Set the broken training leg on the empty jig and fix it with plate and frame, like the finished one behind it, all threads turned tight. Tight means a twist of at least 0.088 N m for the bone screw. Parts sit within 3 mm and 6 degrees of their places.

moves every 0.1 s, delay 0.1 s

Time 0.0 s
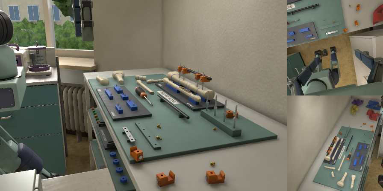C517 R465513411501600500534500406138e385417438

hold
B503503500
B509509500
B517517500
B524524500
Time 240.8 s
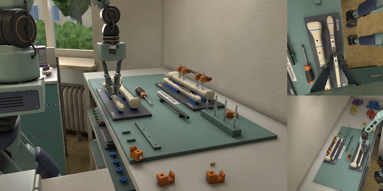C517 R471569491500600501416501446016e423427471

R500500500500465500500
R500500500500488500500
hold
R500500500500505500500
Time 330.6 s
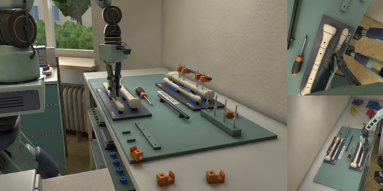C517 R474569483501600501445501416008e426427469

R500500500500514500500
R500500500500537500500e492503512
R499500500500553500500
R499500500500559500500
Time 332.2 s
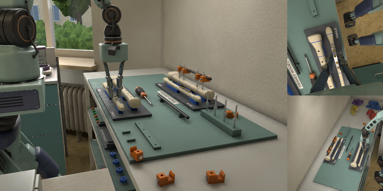C517 R474569483500600501410501455016e422428474

R500501500500455500491
R500501500500478500500
hold
hold
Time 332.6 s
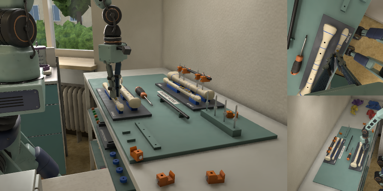C517 R474569483501600501446501416008e426427469

R500500500500514500500
R500500500500538500500
R500500500500554500500
R500500500500559500500e488507519
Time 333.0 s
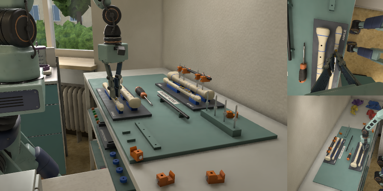C517 R474569483501600501419501442008e424427471

R500500500500559500500
R500500500500559500500
R500500500500545500508
R500500500500522500500
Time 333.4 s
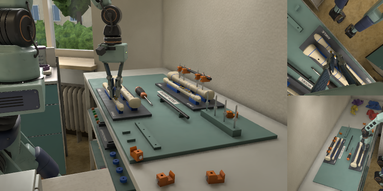C517 R474569483500600501403500524008e419430479

hold
hold
R500500500500486500500
R500499500500463500500
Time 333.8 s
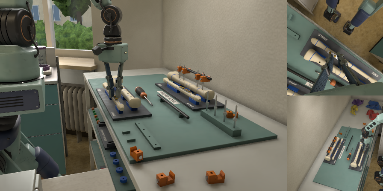C517 R474569483500600501405500532016e418431480

R500499500500446500500
R500499500500441500500
R500500500500441500500
R500501500500440500500e509496487
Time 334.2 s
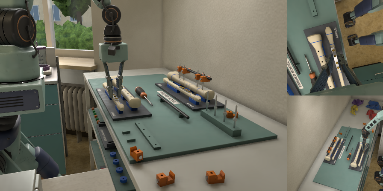C517 R474569483500600501410501456016e422428474

R500501500500455500492
R500500500500479500500
R500500500500495500500
hold
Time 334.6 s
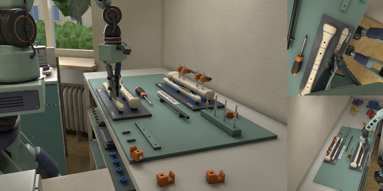C517 R474569483500600501445501417008e425427469

R500500500500513500500
R500500500500537500500
R500500500500554500500
R500500499500559500500
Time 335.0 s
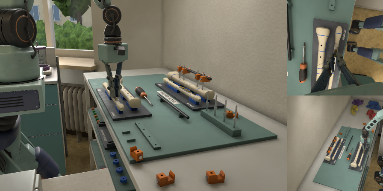C517 R474569483500600501419501442008e424427471

R500500499500559500500
R500500500500559500500
R500500500500545500500e489508518
R500500500500522500500
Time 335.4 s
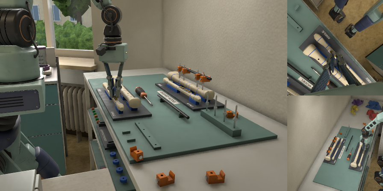C517 R474569483500600501403500525008e420430478

hold
hold
hold
R500500500499500500507
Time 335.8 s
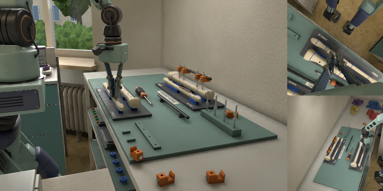C517 R474569483500600501406500535008e418431481

hold
hold
hold
R500500500500495500500
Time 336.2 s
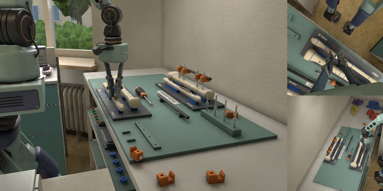C517 R474569483500600500406500535015e418431481

R500500500500475500500
R500499499500453500500
R500499499500443500500
R500500500500442500500
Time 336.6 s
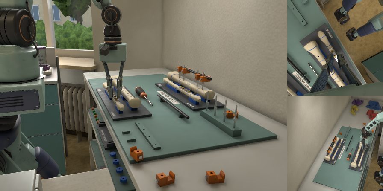C517 R474569483500600500401501488015e420430477

R500501501500441500500
R500501500500444500492
R500500500500467500500
R500500500500488500500
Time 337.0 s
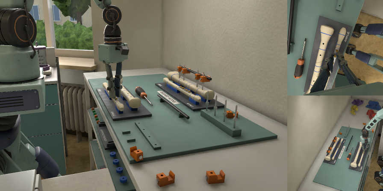C517 R474569483501600500442501419014e425427470

hold
R500500500500505500500
R499500500500526500500
R499500500500547501500e491505514
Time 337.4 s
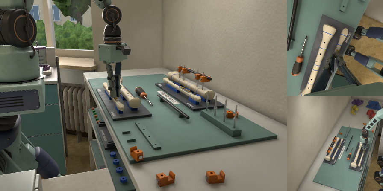C517 R474569483501600500439501421008e425427469

R500500500501557501500
R500500500500558500500
R500500500500559500500
R500501501500555500508
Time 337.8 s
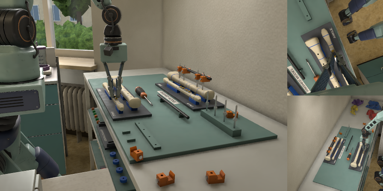C517 R474569483500600501400500493008e421429475

R500500500500535500500
R500500500
hold
R500500500499496500500
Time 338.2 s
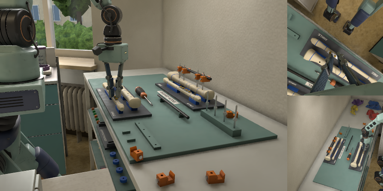C517 R474569483500600501406500535016e418431480

R500500500499475500500e502498495
R500500500500453500500
R500500500500442500500
R500500500500440500500
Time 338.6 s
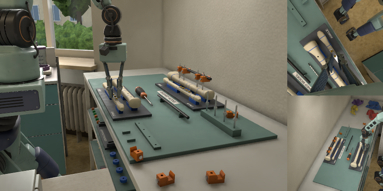C517 R474569483500600500401500488016e420430477

R500500500500441500500
R500500500500445500491
R500500500500466500500
hold
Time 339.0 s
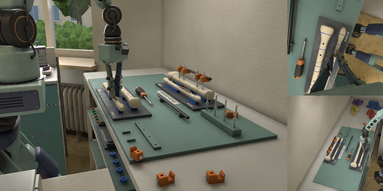C517 R474569483501600500441501419013e425427470

hold
R500500500500504500500
R500500500500525500500e496502509
R500501500500548500500
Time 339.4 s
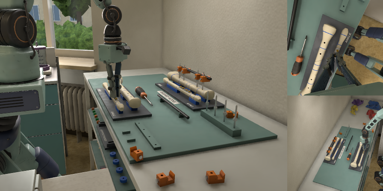C517 R474569483501600500439501421008e425427469

R500501500500557500500
R500501500501558500500
R500501500501560500500e487509520
R500501500500555500508
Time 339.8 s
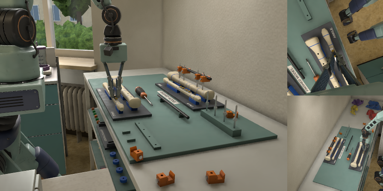C517 R474569483500600501400501493008e422429475

R500500500499535500500
hold
R500500500500502500500
R500500500
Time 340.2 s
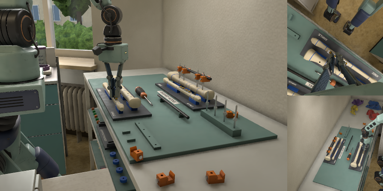C517 R474569483500600501406500535008e418432481

hold
hold
hold
R500501500500496500500
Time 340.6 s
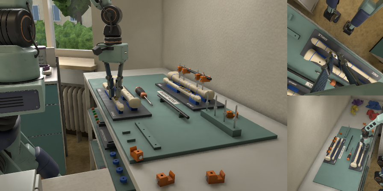C517 R474569483500600501406500535016e418432481

R500500500500475500500
R500500500500453500500
R500500500500442500500
R500500500500440500500
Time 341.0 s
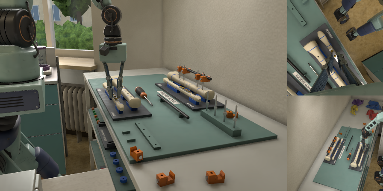C517 R474569483500600501401500488016e420430477

R500500500500440500500
R500500500500446500492
R500500500500466500500
R500500500500487500500
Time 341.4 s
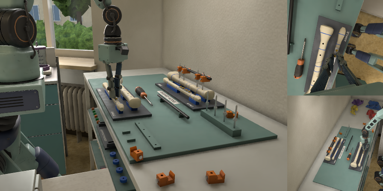C517 R474569483500600501441501419009e425427470

hold
R500500500500505500500
R500500500500526500500
R500500500500547500500
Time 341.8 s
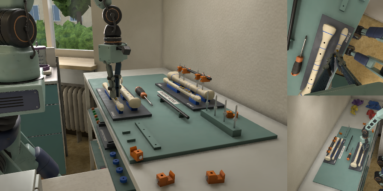C517 R474569483500600501439501421008e425427469

R500500500500557500500e488506518
R500500500500559500500
R500500500500558500500
R500500500500554500507
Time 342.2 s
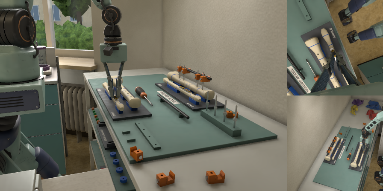C517 R474569483500600501400500494008e421429476

R500500500500534500500
R500500500500511500500
R500501499500502500500
R500501499500496500500
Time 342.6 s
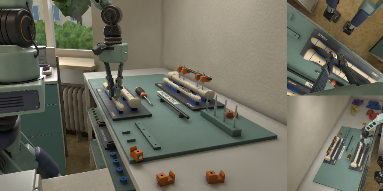C517 R474569483500600501406500535015e418431480

R500500500500475500500
R500500500500453500500
R500500500500442500500
R500500500500441499500
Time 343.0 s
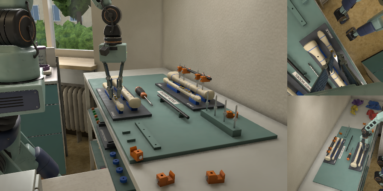C517 R474569483500600501401500488015e421429477

R500500500500441499500
R500500500500445500492e508496489
R501500500500466500500
R501500501500488500500
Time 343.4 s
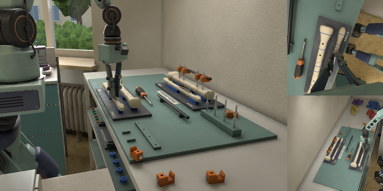C517 R474569483501600501441501419009e425427470

hold
R500500500500504500500
R500500500500525500500
R500500500500547500500
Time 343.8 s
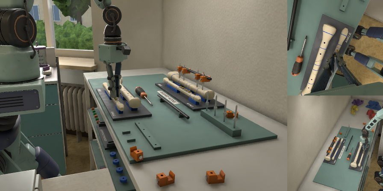C517 R474569483501600501439501421008e425427470

R500500500500556500500
R499500500500558500500
R500500500500559500500
R500500500500554500508
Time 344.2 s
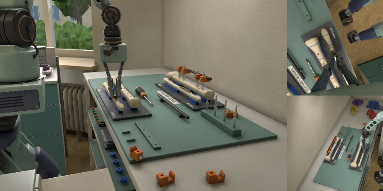C517 R474569483501600501400501493008e421429476

R500500500500535500500
hold
hold
R500501500500496500500
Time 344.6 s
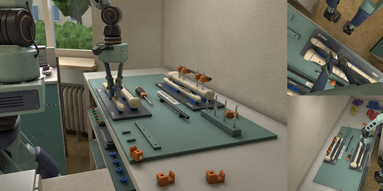C517 R474569483501600501406500535016e418431480

R500500500500475500500
R500500500500453500500
R500500499500442500500e510493484
R500500499500440500500
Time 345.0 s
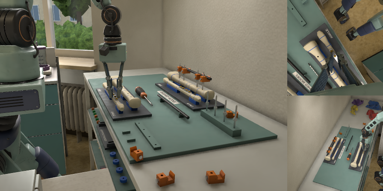C517 R474569483501600501401501488016e420429477

R500500500500441500500
R501500500500446500492
R500500501500465500500
hold
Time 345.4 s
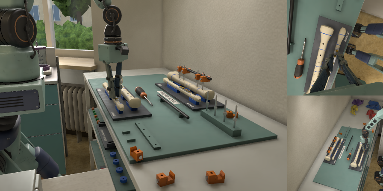C517 R474569483500600501441501419014e425427470

hold
R500500500500504500500
R500500500500525500500
R500500500500548500500
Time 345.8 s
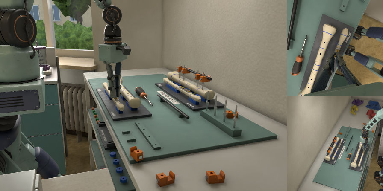C517 R474569483501600501440501420008e425427469

R500501500500558500500
R500501500500559500500
R500501500500559500500e487509520
R500500500500555500500
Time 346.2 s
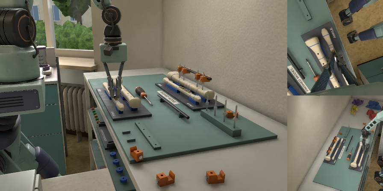C517 R474569483500600501400501493008e422429475

R500500500500534500500
R500501500500513500500
hold
hold
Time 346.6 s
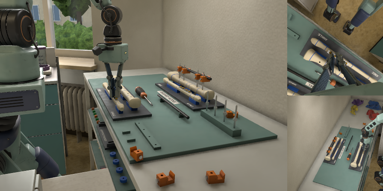C517 R474569483500600501406500535008e418431480

R500500500500499500507
hold
hold
hold
